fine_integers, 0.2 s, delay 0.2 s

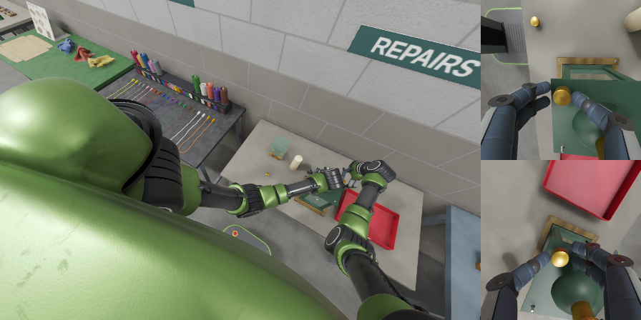R 656 -265 203, -8 -5 -100, -86 -50 10, 28, tips 0 -23 145, 12 22 147, -12 22 147. L 528 -140 202, -10 1 -100, 99 -8 -10, 28, tips 0 23 145, 12 -22 146, -12 -22 147. Base. Camera 90 34 1018, 40 26 -88, 54 -84 0
65568,-26463,20344,26485,-15260,-740,2817,0,-2306,14508,1152,2248,14680,-1151,2194,14662,52800,-13953,20243,-22531,-20817,979,2767,0,2292,14516,1152,-2182,14630,-1152,-2189,14669,0,0,0

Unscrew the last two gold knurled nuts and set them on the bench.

65788,-26296,20237,22900,-20618,-753,2802,0,-2207,14498,1152,2236,14685,-1152,2191,14655,53021,-13942,20149,-26463,-15694,612,2796,0,2301,14520,1152,-2246,14708,-1152,-2177,14675,20,-7,2
